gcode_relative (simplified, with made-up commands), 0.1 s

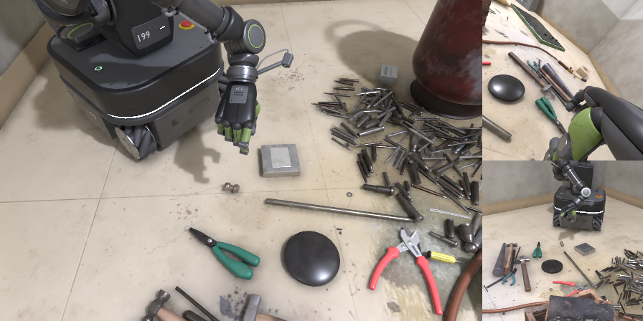R 482 -44 189, 15 -7 -99, 50 -85 14, 36, tips 18 16 101, 19 85 101, 6 50 71, -12 46 63, -26 44 58. Camera 787 -365 672, -45 44 -77, 73 69 -3

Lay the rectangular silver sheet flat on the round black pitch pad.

G91 G1 X1.3 Y7.4 Z-5.4 A0.8 B2.4 C3.2 S35.9
